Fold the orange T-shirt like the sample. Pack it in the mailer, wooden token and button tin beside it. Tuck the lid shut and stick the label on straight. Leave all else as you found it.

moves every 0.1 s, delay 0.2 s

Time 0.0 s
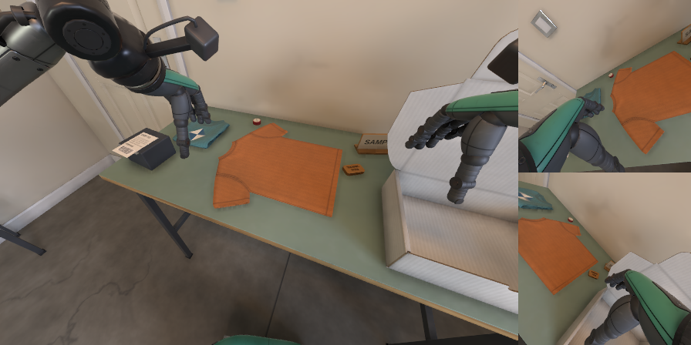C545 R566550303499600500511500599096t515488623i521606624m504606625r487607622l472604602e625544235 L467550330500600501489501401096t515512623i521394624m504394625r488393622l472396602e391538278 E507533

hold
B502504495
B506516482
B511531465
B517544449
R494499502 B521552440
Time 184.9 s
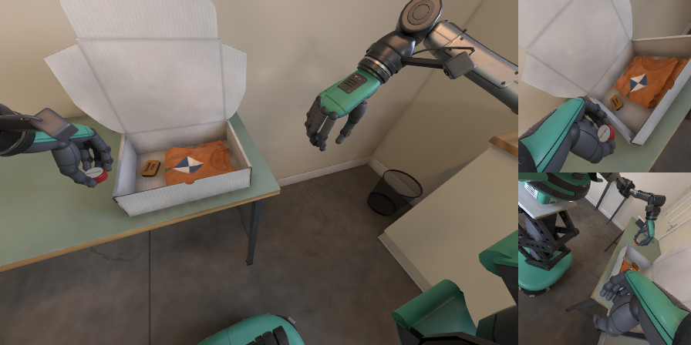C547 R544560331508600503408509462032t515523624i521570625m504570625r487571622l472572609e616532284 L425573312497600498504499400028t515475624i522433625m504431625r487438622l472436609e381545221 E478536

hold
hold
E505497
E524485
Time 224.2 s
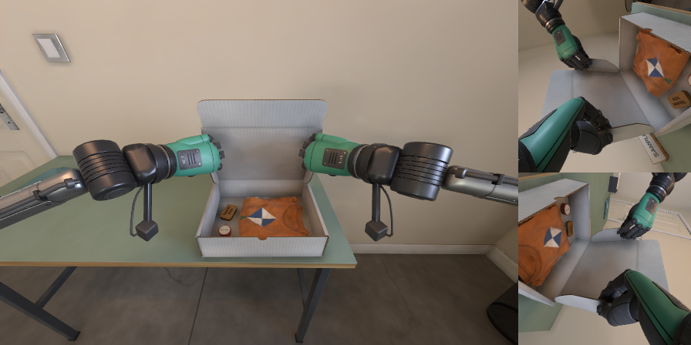C534 R534557347514542590402491520000t515539624i521553625m504554625r488553622l472553609e622535253 L469557347487542590402508483000t515462625i521449625m504449626r487449622l471449610e382552255 E500522

hold
hold
R500503498503500500500 L499504498503499499500
R500506495506500500500 L499508495506499499500
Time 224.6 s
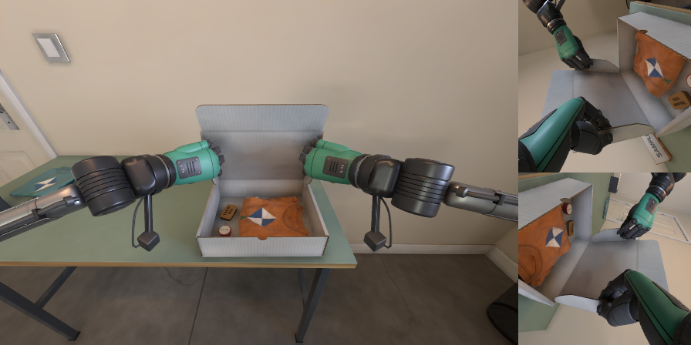C534 R534558346514539591402491519000t515539624i521553625m504554625r487553621l472553609e622536252 L469557346488539591402509483000t515462625i521449625m504449626r487449622l471449610e382553254 E500522

R500511492509500500500 L498512493509500500500
R501513491511499500500 L498514492511501500500
R501516491513498499500 L498517492512502500500
R502516492513498498500 L497517493512502500500
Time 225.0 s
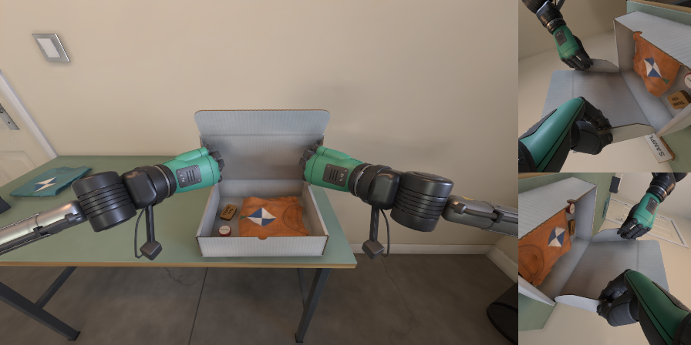C534 R534561343514529595402490517000t515539624i521553625m504554625r487553621l472553609e623540250 L469561344488528595402510485000t515462625i522449625m504449626r487449622l471449610e380556250 E500522

R501517492512498498500 L497518494512501501500
R501517493512498499500 L498518494513501501500
R501517494513498499500 L498518495513502500500
R502517495513498498500 L498518496512502500500e504523484
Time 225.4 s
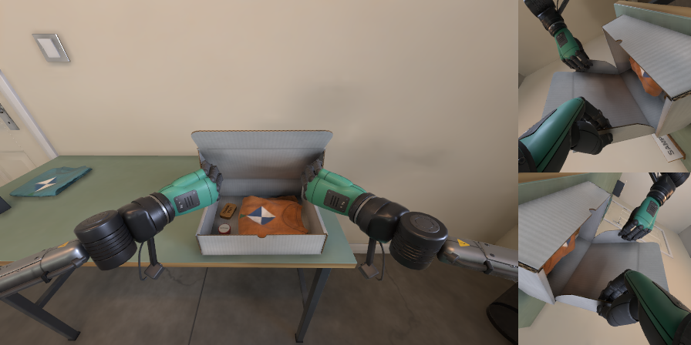C534 R534567340512514598401490513000t515539624i521553625m504554625r487553621l472553609e624546246 L468566341490514599401510489000t515462625i522449625m504449626r487449622l471449610e379562243 E500522

R501517496512498498500 L498517497511501501500e506524485
R501516497510499498500 L498516498511501501500i499503499e508525484
R501513497509499498500 L498513498510501500500
R501511497508498499500i500498500 L498512498508501501500
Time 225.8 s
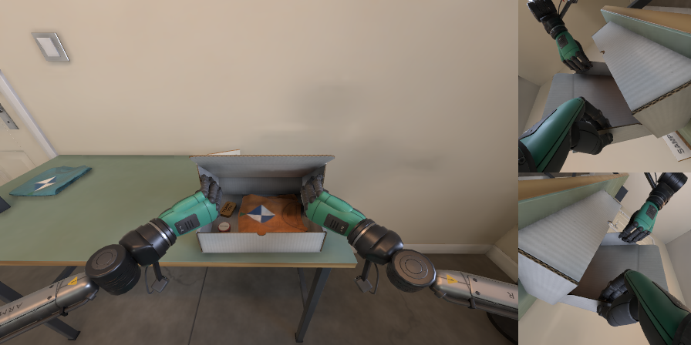C534 R535573338509497600401490509000t515539624i521553625m504554625r487553621l472553609e624551245 L468572338493497600401509493000t515462625i522449625m504449626r487449622l471449610e381570236 E500522

Rl501498499 L499507499
R500502500502500500500
Ri500498499 L500500501t503484495
hold
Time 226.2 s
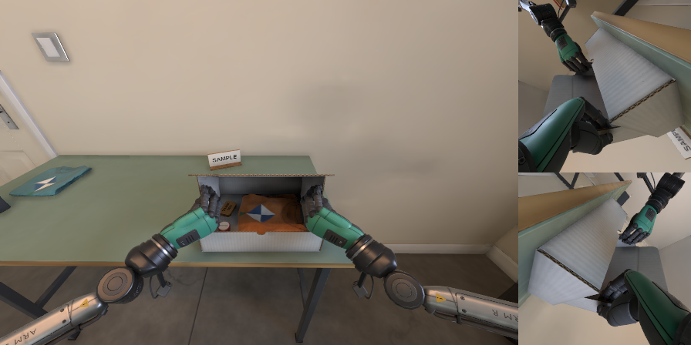C534 R535576337507488599401491506000t515539624i521553625m504554625r487553621l472553609e623553245 L467576338494488599400508495000t515462625i521449625m504449626r487449622l471449610e383576232 E500522

Rl500498500
Lt503484494
Lr502506497
R500499502l500497499 L500499502 B499500500
R500499504 L500499504l501504499 B497500500
R500499507l501497499 L500500507 B494500500
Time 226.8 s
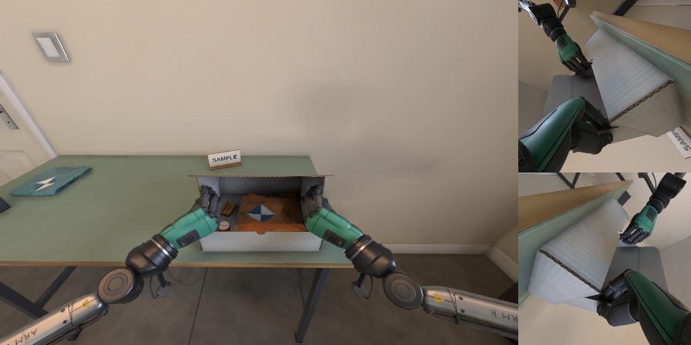C534 R535576337508488599401492507000t515539624i521553625m504554625r487553621l472553609e623553245 L467576338494488599400508495000t515462625i521448625m504448626r487449622l471449610e383576232 E500522

R500499508e498498506 L500500509 B491500500
R500499510 L500500511r501505498l502503498 B489500500
R500499512 L501499512 B487500500
R500500514 L501500514 B486500500
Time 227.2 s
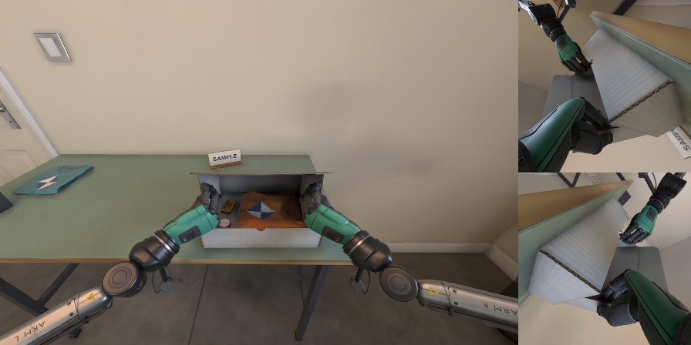C534 R535577341508488599401492507000t515539624i521553625m504554625r487553621l472553609e622553247 L467577342494488599400508495000t515462625i521449625m504448626r488449622l471450610e385577234 E500522

R500499515 L501499515 B485500500
R500499516 L501499515 B484500500
R500499516 L501500516 B484500500
R500499515 L501499515 B484500500
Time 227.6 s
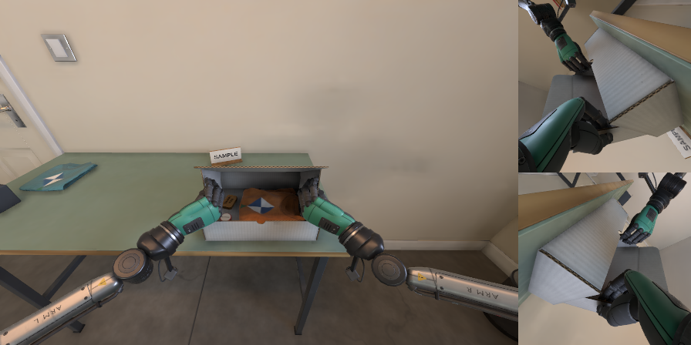C534 R535577347508488599401492507000t515539624i521553625m504554625r487553621l472552609e621554251 L467577348494488599400508495000t515462625i521448625m504448626r488449622l472449609e387580238 E500522

R500500514 L501499515 B485500500
R500500514 L501500514 B486500500
R500499512 L500500512 B487500500
R500499511 L500500510 B489500500
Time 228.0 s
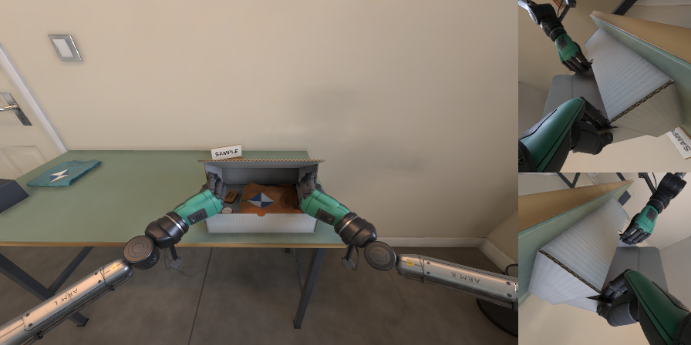C534 R535577353508488599401492507000t515539624i521553625m504554625r487553621l472552609e619555254 L467577354494488599400508495000t515462625i521448625m504448626r488449622l472450609e390581242 E500522

R500499508 L500499508 B492500500
R501499506 L501499505 B494500500
L501500504
R500500501
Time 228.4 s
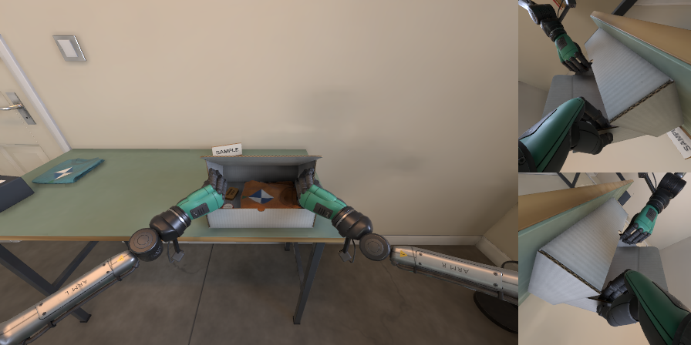C534 R535577357508488599401492507000t515539624i521553625m504554625r487553621l472552609e618556256 L467577358494488599400508495000t515462625i521448625m504448626r488449622l472450609e392582244 E500522

hold
hold
hold
hold
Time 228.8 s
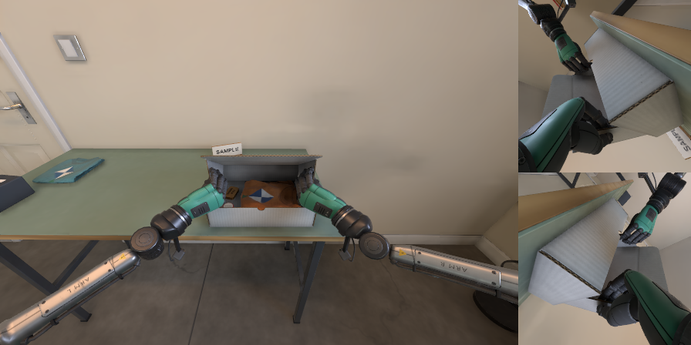C534 R535577357508488599401492507000t515539624i521553625m504553625r487553621l472552609e618556256 L467577358494488599400508495000t515462625i521448625m504448626r488449622l472450609e392583244 E500522

R500500500500500500500t501507498i500499500m500498499r501497499l500498499 L500500500500500500500
Rt500501500i500499500m500499500r500499500l500499500
Rt500499500i500501500m500501500r500501500l500501500
Rt500499500i500502500m500502500r500502500l500502500
Rt500499499i500504500m500503500r500503500l500502500
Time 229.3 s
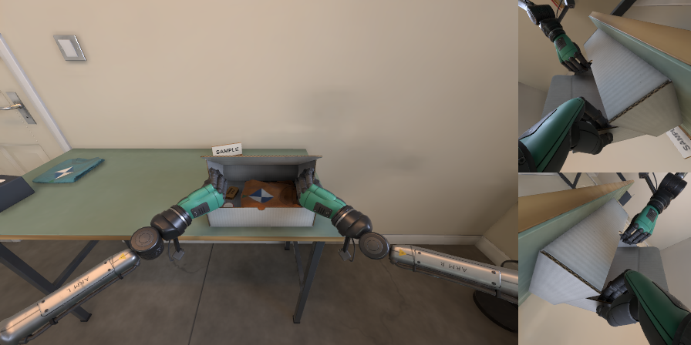C534 R535577357508488599401492507001t515537625i521553625m503554625r487554622l472552609e618556256 L467577358494488599400507494000t515462625i521448625m504448626r488449622l472450609e392582245 E500522

Rt501499499i500504500m500504500r500503500l500503500
Rt501494499i500508500m500509500r500508500l500511500
Rt500487499i500513500m500513500r500511500l500516500
Rt500485499i500514500m500513500r500515500l500514500
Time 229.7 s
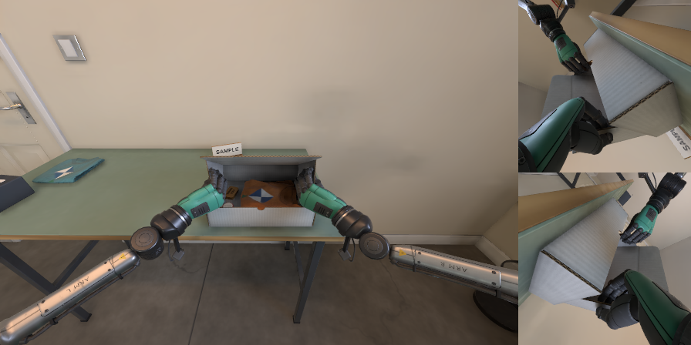C534 R535577357508488599401492507009t515534624i521558625m503559625r487558621l472557609e618556256 L467577358494488599400507495000t515462625i521448625m504449626r488449622l472450609e392582245 E500522

Rt500491500m500509500r500510500l500509500
Rr500506500l500506500
Rt500500501
Rm501501500
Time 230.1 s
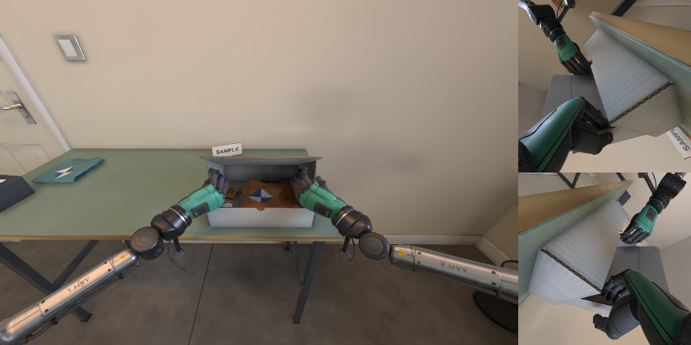C534 R535577357508488599401492507036t515521624i521572625m503572625r487572622l472572609e618556256 L467577358494488599400507495000t515462625i521448625m504449626r488449622l472450609e392582245 E500522

hold
R500500496
R499502489
R499503482
R499503479
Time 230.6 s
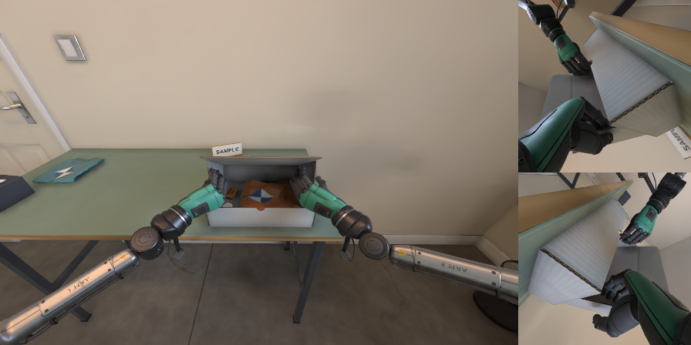C534 R535577355508488599401492507036t515521625i521572625m504573625r487572622l472574609e618556255 L467577358494488599400507495000t515462625i521448625m504449626r488449622l472450609e392582245 E500522

R498502479 Lt503484494l500502499
R497501479500500501500
R496500479499499504500
R495497478498498508500
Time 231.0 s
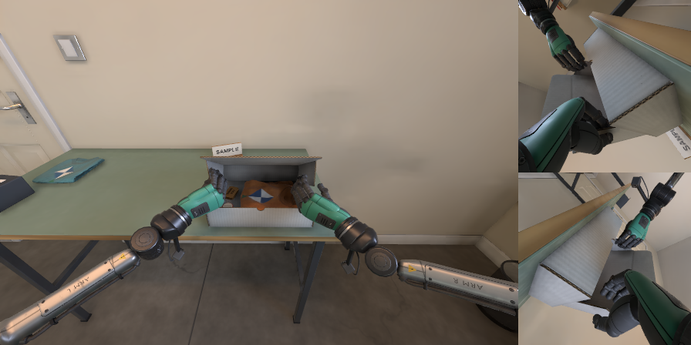C534 R535578348508488599401492507036t515521625i521572625m504573625r487572622l472574609e620556251 L467577358494488599400507495000t516462625i521448625m504449626r488449622l472450609e392582245 E500522

R493494479497498512500
R490492480496498514500
R489491484496498515500
R488490488496499516500
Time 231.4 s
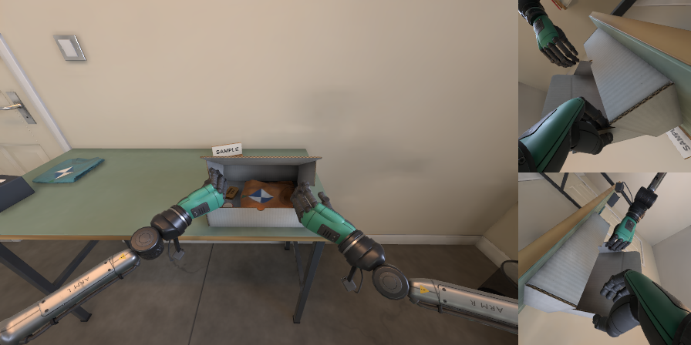C534 R532577339507492599402479505036t515521625i521572625m504573625r487572622l472574609e622556247 L467577358494488599400507495000t516462624i521448625m504448626r488449622l471450609e392582245 E500522

R487490490497500517500e495505508
R487490492497501517500
R486490493498501517500
R485489493497501517500
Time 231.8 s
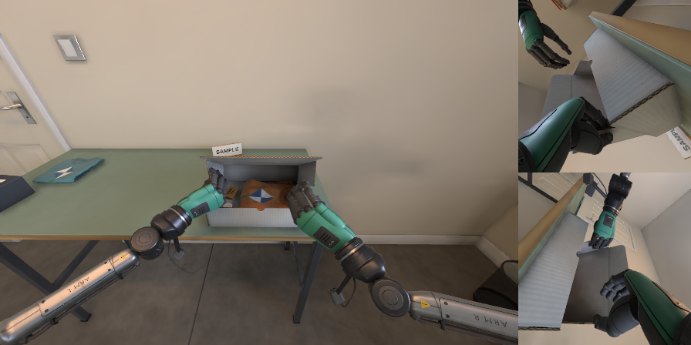C534 R527574334507500600410457506036t515521625i521572625m504573625r487572622l472574609e620558250 L467577358494488599400507495000t516462624i521448625m504448626r488449622l471450609e392582245 E500522

R484489493497501517500
R484488495497501518500
R485488496497500518500
R485487496497500517500
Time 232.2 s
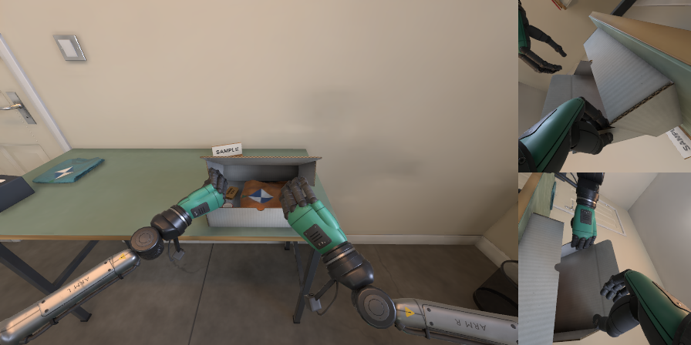C534 R521569331508507599425434510036t515521625i521572625m504573625r487572622l472574609e616563254 L467577358494488599400507495000t516462624i521448626m504448626r488449622l471450609e392582245 E500522

R486487496497501517500
R487487497497502517500e483512515
R487486498496502516500
R487485498496502516500
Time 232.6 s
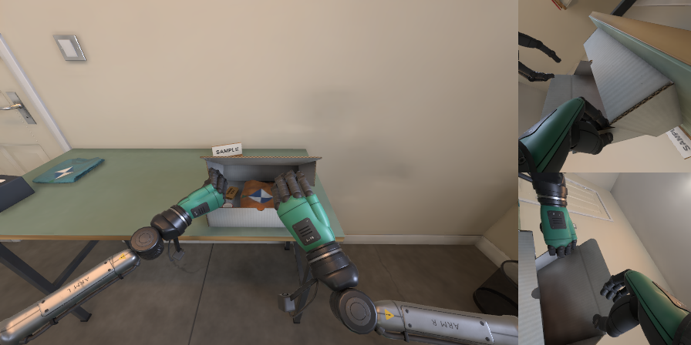C534 R515565330506513599441420514036t515521625i521572625m504573625r487572622l472574609e610569259 L467577358494488599400507495000t516462624i521448626m504448626r488449622l471450609e392582245 E500522

R487485498495503516500
R488484498495503515500
R489485498495503515500
R491485498496502514500
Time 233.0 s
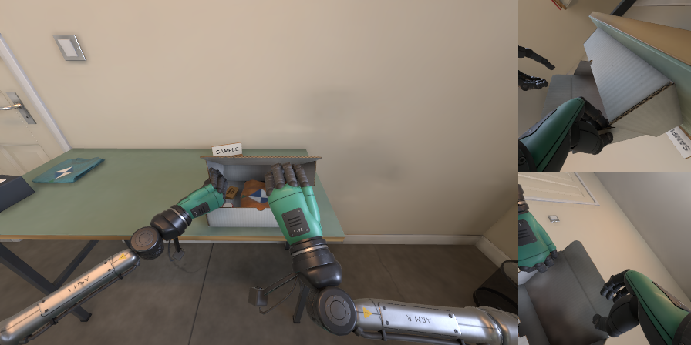C534 R510558329506522597464409522036t515521625i521572625m504573625r487572622l472574609e602574265 L467577358494488599400507495000t516462624i521448626m504448626r488449622l471450609e392582245 E500522

R493484499496502514500
R494483500496502513500e482505511
R495484501495502512500e482503511
R497484504494502510500e483502510
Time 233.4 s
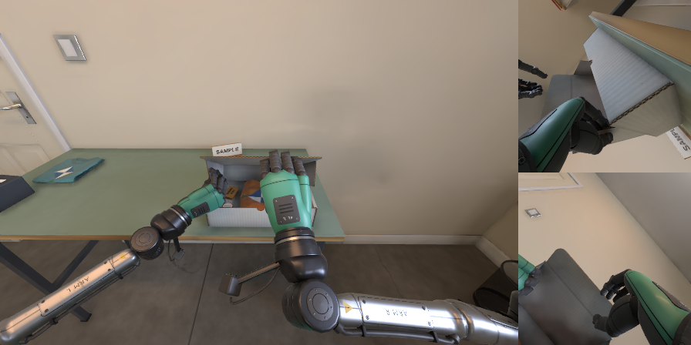C534 R506552328503529596484406529036t515521625i521572625m504573625r487572622l472574609e594578269 L467577358494488599400507495000t516462624i521448626m504448626r488449622l471450609e392582245 E500522

R498483507493502509500e484501510
R499483509493502508500e485499511
R499486508495502506500e488498508
R500493505497501503500e494499504
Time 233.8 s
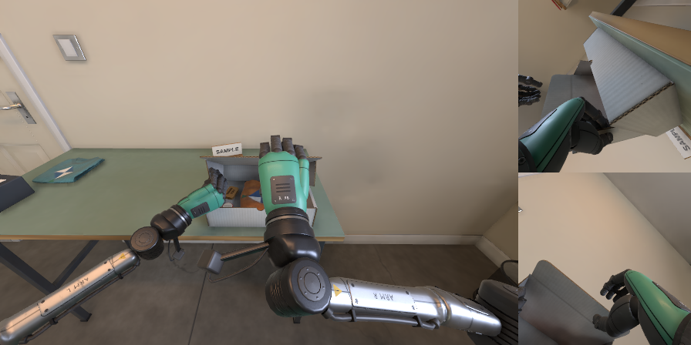C534 R505546330501537593496407537036t515521625i521572625m504573625r487572622l472574609e587578273 L467577358494488599400507495000t516462624i521448626m504448626r488449622l471450609e392582245 E500522

Re498499501
hold
Lt502484494l502502500
hold
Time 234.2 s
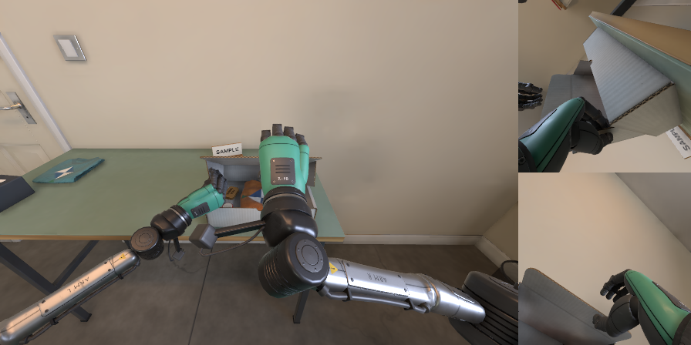C534 R505544332501541591500409541036t515521625i521572625m504573625r487572622l472574609e585578274 L467577358494488599400507495000t516462624i521448626m504448626r488449622l471450609e392582245 E500522

hold
R499500500
hold
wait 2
R500502504t500506500i500497500m500495500r501495500l500495500 Ll500503499
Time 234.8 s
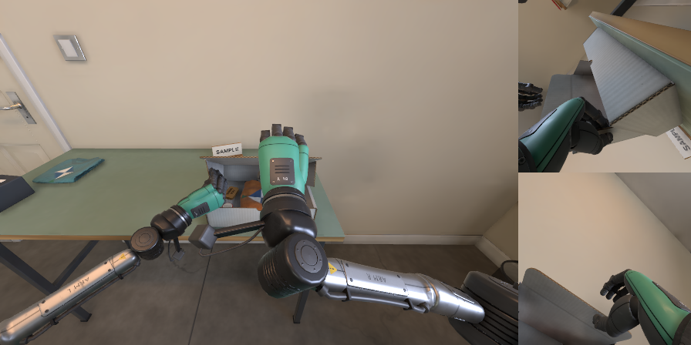C534 R505544332501541591500409541036t515521625i521572625m504573625r487572622l472574609e585578274 L467577358494488599400507495000t516462624i521448626m504448626r488449622l472450610e392582245 E500522

R500505508
R501507510499500501500i500496500r500495500l500495500
R501507511t500504500i500497500m500495500r500496500l500496500
R500508512498500500500i500497500
R500508512i500497500
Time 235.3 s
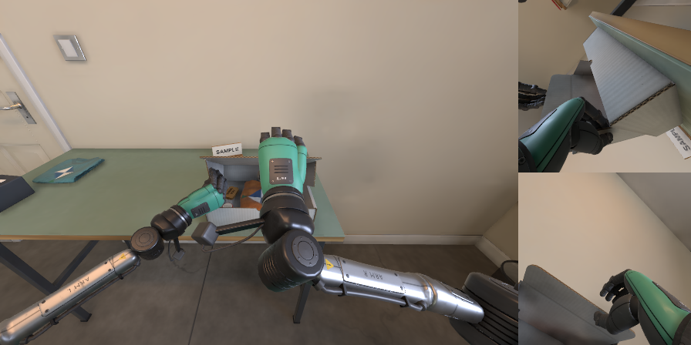C534 R505546336501542591501409542025t515527625i521568625m504567625r487567622l472569610e586579274 L467577358494488599400507495000t516462624i521448626m504449626r488450622l472451610e392582245 E500522

R500507510499500500500t500503499i500499500m499500500
R500505509499500500500t500507498i500498500m500499500
R500503505t499500500i500501500m499500500
R500501502t500502500i500499500m500499500
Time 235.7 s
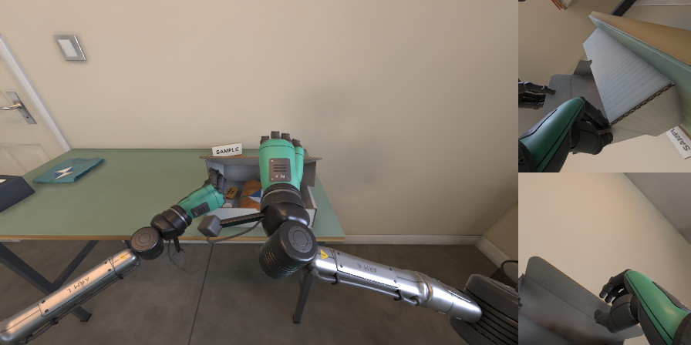C534 R505550340501544590500410544019t515531624i521566625m504565625r488565622l472567610e586579274 L467577358494488599400507495000t516462624i521448626m504449626r488450622l471451610e392582245 E500522

Rt500496501m500501500
hold
hold
hold
Rt500502500i500499500m500497500r500497500l500496500
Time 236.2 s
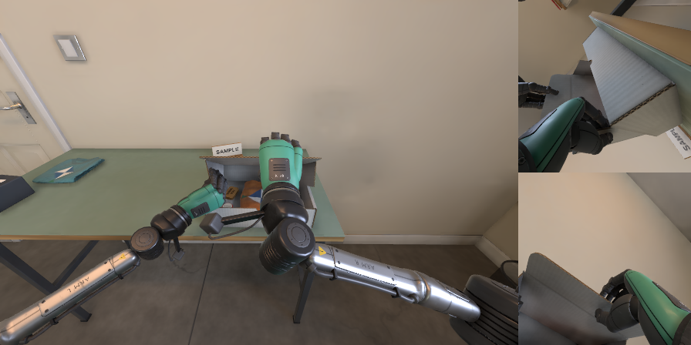C534 R505550341501544590500410544020t515530624i521565625m504565625r488565622l472567610e586579274 L467577358494488599400507495000t515462624i521448626m504449626r488450622l471451610e392582245 E500522

Rt500505500i500497500m500495500r500495500l500494500
Rr500495500l500494500
Rt500504500i500497500m500495500r500495500l500494500
Rt500504500i500496500m500495500r500495500l500494500
Rt500504500m500495500r500495500l500494500
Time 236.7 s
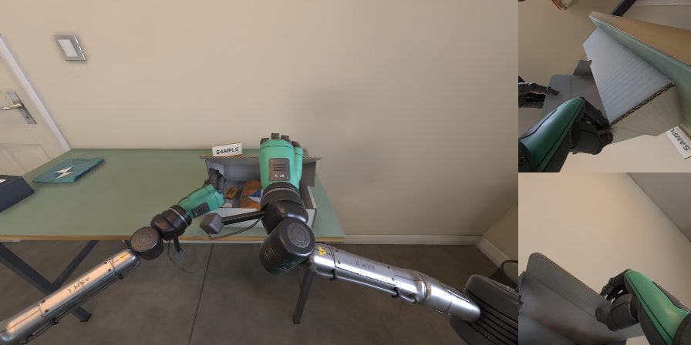C534 R505550341501544590500410544012t515534624i521562625m504560625r488560622l472561610e586579274 L467577358494488599400507495000t515462624i521448626m504449626r488450622l471451610e392582245 E500522

Rt500504500i500496500m500495500r500495500l500495500
Rt500499500i500496500m500495500r500495500
Ri500496500m500495500r500496500
Ri500496501
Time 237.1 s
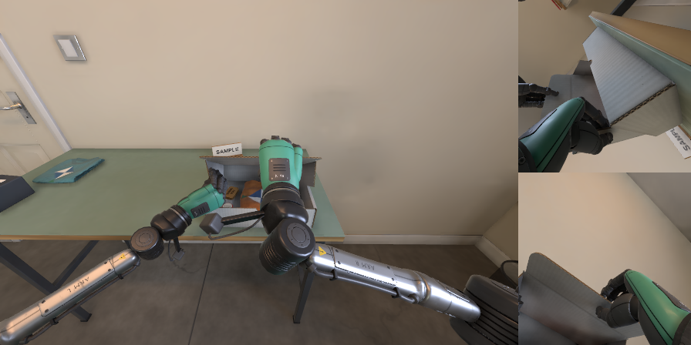C534 R505550341501544590500410544004t515537625i521558625m504554625r488554622l472554610e586579274 L467577358494488599400507495000t515462624i521448626m504449626r488450622l471451610e392582245 E500522

Ri500496501
Rt500502500i500496500r500499500l500499500
Rt500507498i500497498m500498499r500496500
Rt501513496i500496497m500497498l500498499 Lr500503498
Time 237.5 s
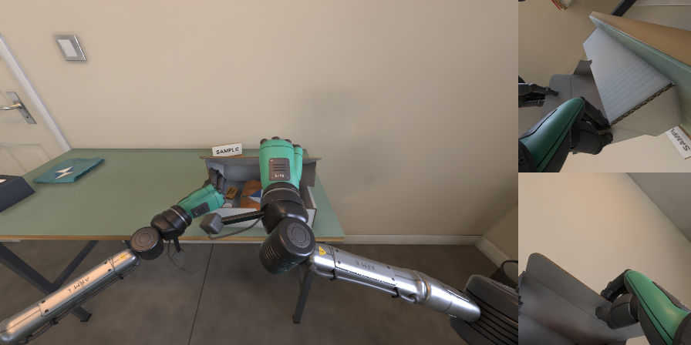C534 R505550341501544590500410544002t515535625i521553626m504551626r488551622l472553610e586579274 L467577358494488599400507495000t516462624i521448626m504449626r488450622l472451610e392582245 E500522

Rt501516495i499496497m500495498r500497498
Rr501495498
Rm501495498
Rr501496498
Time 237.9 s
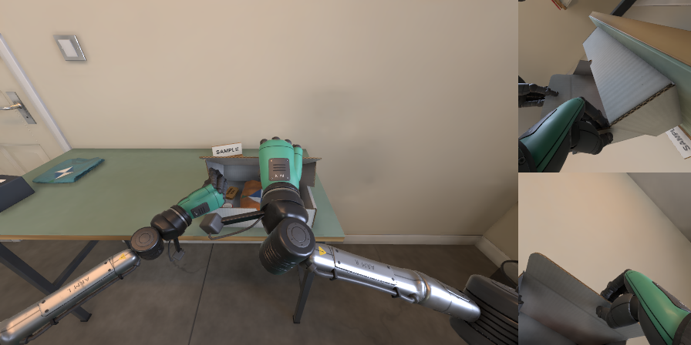C534 R505550341501544590500410544000t515537624i520551624m504550626r487550623l472552609e586579274 L467577358494488599400507495000t515462624i521448626m504449626r487449621l471451610e392582245 E500522

Rr501495498
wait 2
R500501499502500500500
R500502498504500500500
R500505497506500501500e504501497
R500506496507500501500
